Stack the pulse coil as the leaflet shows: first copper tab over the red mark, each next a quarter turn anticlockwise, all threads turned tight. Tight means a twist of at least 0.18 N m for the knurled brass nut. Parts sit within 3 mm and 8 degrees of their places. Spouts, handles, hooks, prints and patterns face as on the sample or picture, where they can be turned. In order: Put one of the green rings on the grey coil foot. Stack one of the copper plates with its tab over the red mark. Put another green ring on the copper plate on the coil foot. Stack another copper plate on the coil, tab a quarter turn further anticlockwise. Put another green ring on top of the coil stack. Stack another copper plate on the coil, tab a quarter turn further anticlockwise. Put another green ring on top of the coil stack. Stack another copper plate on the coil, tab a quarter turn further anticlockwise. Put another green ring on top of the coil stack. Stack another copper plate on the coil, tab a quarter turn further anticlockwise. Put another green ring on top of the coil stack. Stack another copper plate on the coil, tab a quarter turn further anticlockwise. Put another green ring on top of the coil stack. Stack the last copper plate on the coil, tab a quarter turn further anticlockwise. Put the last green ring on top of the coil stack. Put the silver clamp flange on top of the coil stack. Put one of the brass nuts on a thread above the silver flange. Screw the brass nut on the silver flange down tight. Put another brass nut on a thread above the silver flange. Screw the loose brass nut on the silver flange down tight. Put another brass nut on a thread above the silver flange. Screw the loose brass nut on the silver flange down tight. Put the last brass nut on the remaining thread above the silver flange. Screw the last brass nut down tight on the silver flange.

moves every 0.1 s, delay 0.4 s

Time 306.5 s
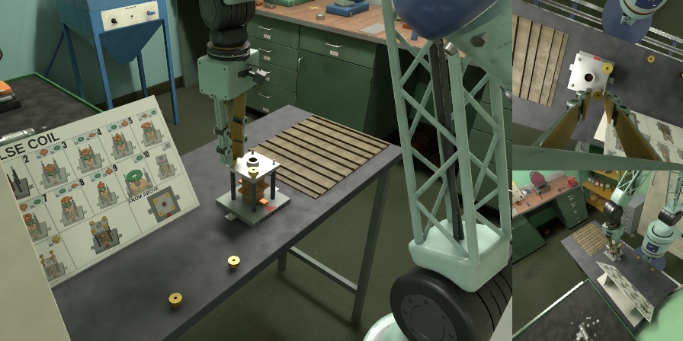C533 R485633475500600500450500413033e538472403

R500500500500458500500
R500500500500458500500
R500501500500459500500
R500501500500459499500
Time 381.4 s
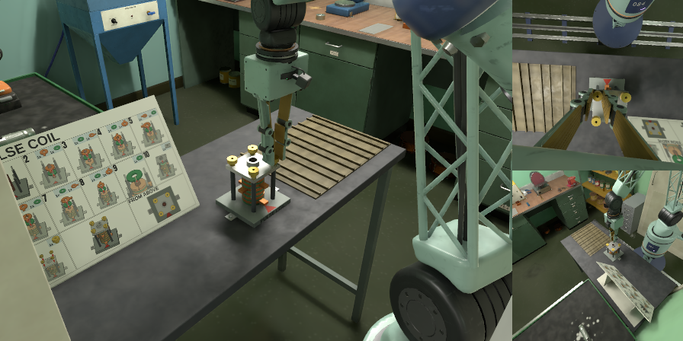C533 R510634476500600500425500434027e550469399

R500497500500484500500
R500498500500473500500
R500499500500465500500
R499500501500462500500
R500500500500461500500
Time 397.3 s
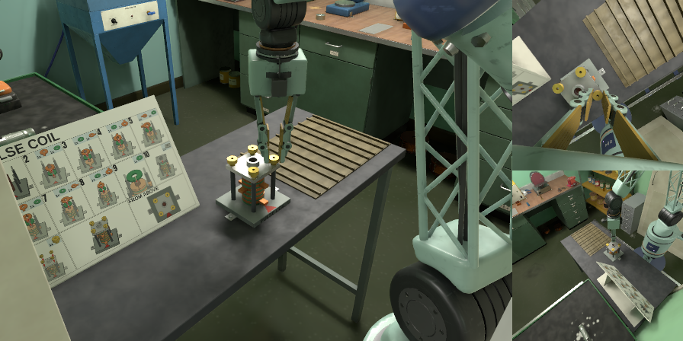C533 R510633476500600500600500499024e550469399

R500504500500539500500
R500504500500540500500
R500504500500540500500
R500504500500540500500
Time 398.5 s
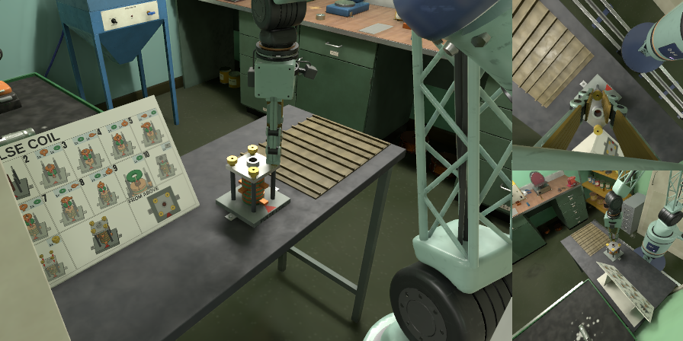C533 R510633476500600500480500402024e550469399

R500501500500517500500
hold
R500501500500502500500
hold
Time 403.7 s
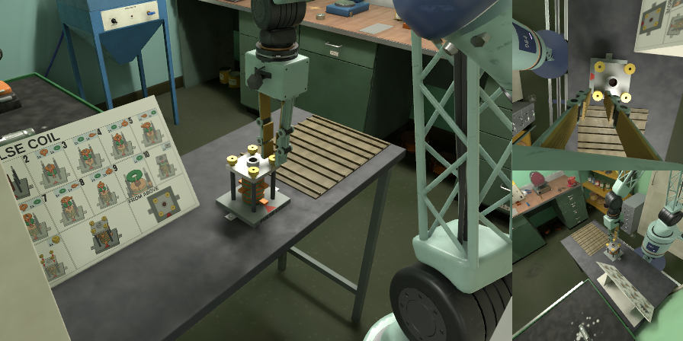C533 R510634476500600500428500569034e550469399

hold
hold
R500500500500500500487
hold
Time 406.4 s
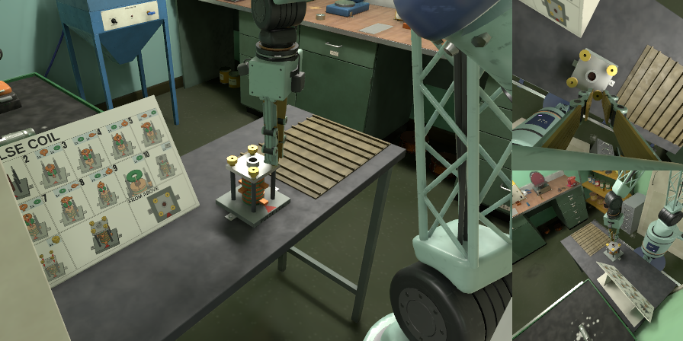C533 R510634476500600500546500589024e550469399

R500504500500540500500
R500504500500540500500
R500504500500540500500
R500504500500540500500
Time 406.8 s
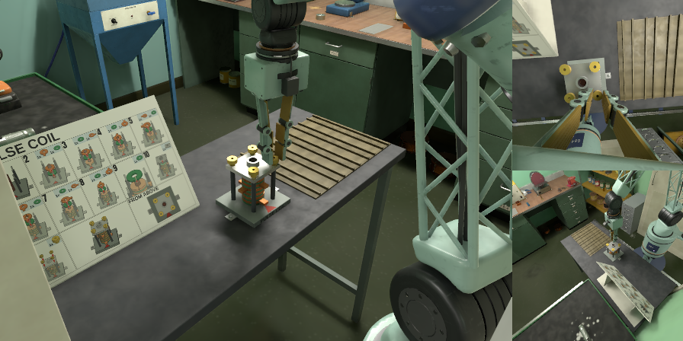C533 R510634476500600500587500548024e550469399

R500504500500540500500
R500504500500540500500
R500504500500540500500
R500504500500540500500
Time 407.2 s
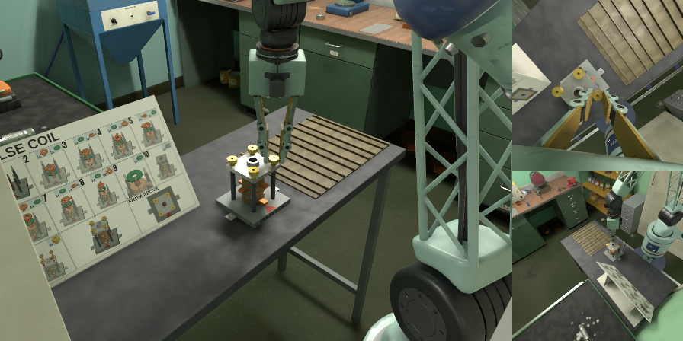C533 R510634476500600500600500491024e550469399

R500504500500540500500
R500504500500541500500
R500504500500541500500
R500503500500536500500
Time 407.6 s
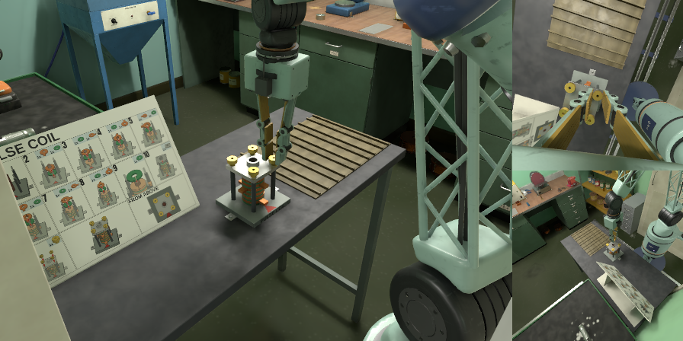C533 R510634476500600500578500437024e550469399

R500501500500528500500
R500500500500520500500
hold
hold
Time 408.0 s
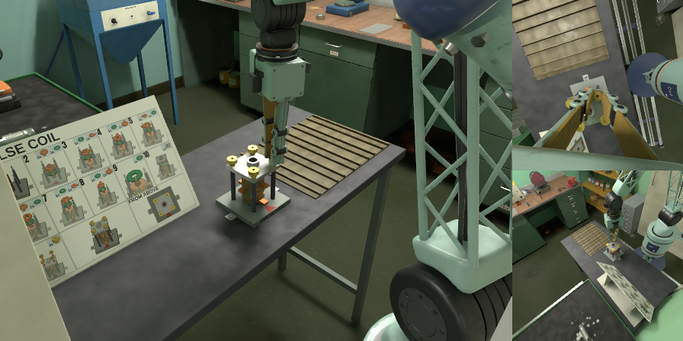C533 R510634476500600500531500405024e550469399

hold
R500500500500503500511
hold
hold
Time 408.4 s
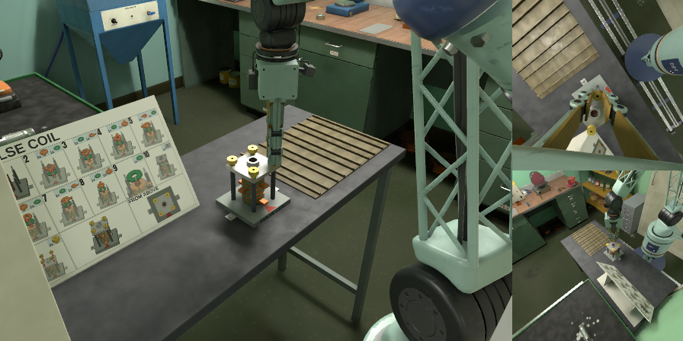C533 R510634476500600500505500400024e550469399

hold
R500498500
R500495500
R500489500
R500482500
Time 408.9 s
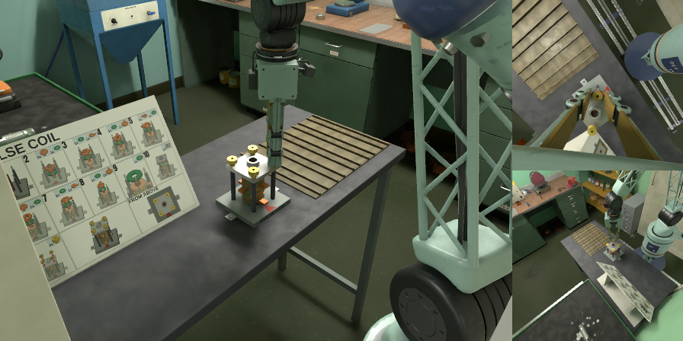C533 R510634476500600500503500400035e550469399

R500481500
R500487500
R500493500
hold
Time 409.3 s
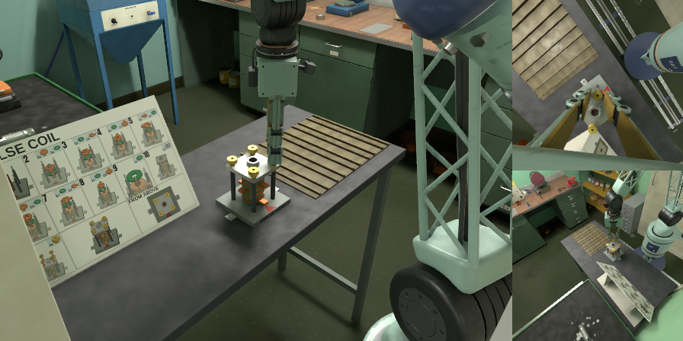C533 R510632476500600500502500400035e551468397

hold
hold
R502497507500500500540
R504492515500500500540
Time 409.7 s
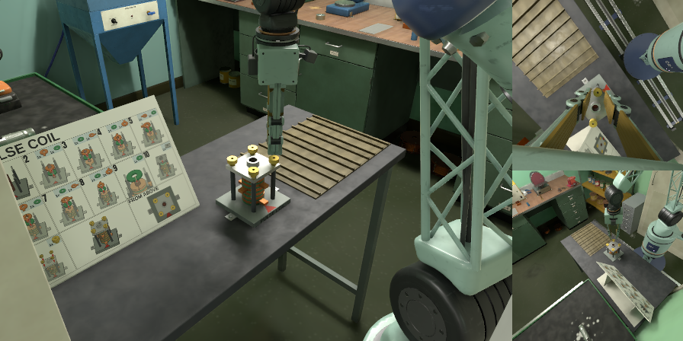C533 R510625476500600500502500400035e553467394

R507486527499500500540
R510480538500500500540
R513478546500500500535
R513476547
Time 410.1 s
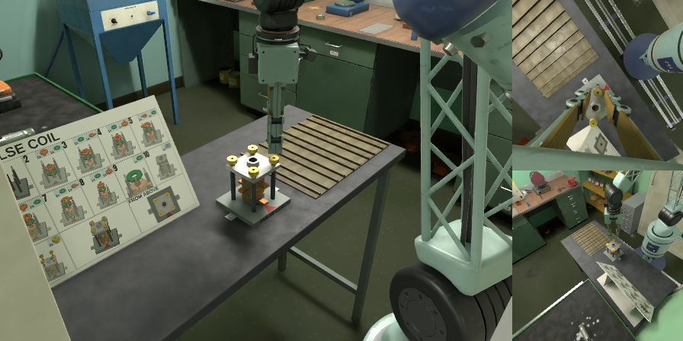C533 R510625477500600501502501400038e553467394

R512477547
R512479542
R509484533
R506490521
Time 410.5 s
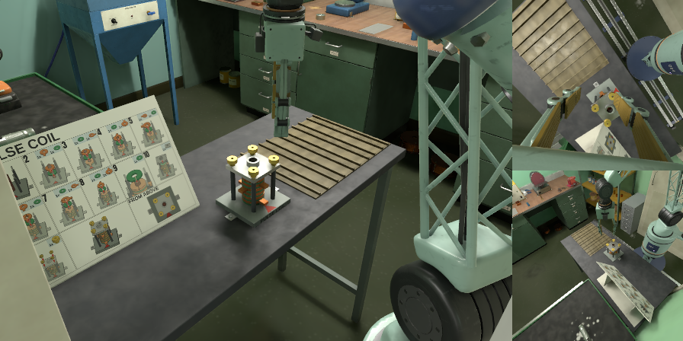C533 R514617492499600499502499400093e553469400

R503496510
hold
hold
hold
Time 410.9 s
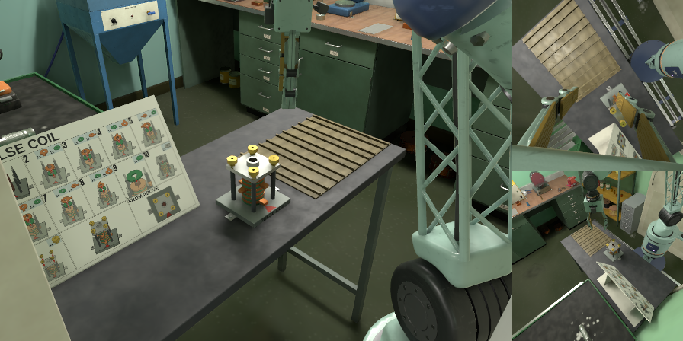C533 R519608509499600498502498400099e554472410

hold
hold
hold
hold
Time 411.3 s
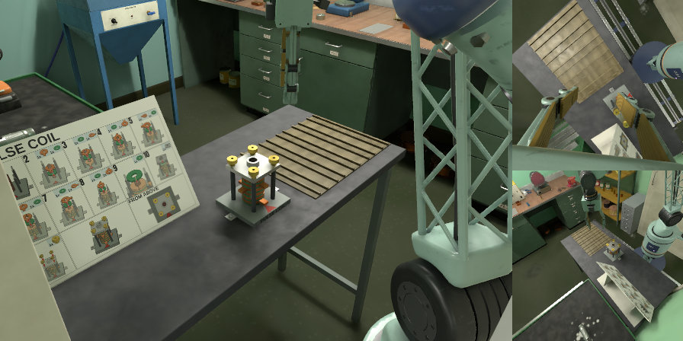C533 R520607512500600500502500400100e554472411

hold
hold
hold
hold
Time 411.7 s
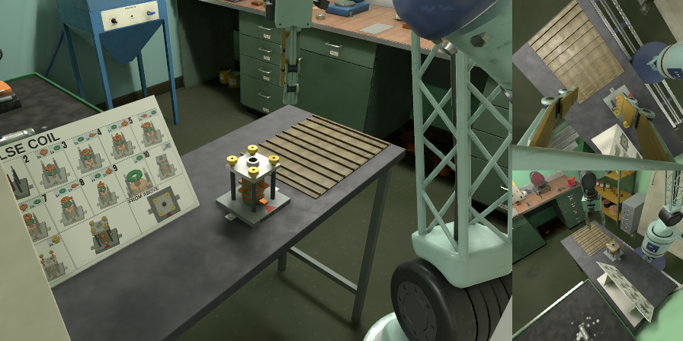C533 R520607512500600500502500400100e554472410

hold
hold
hold
hold
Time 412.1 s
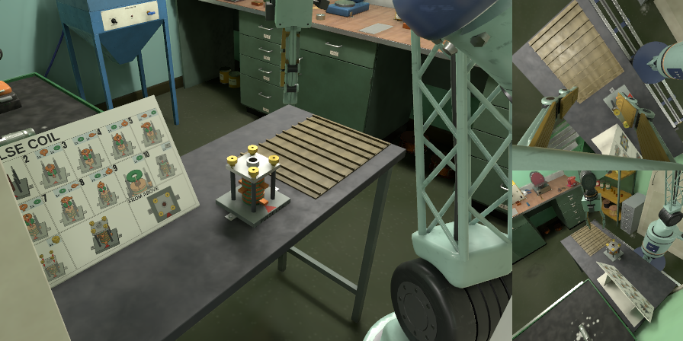C533 R520607512500600500502500400099e554472410

done
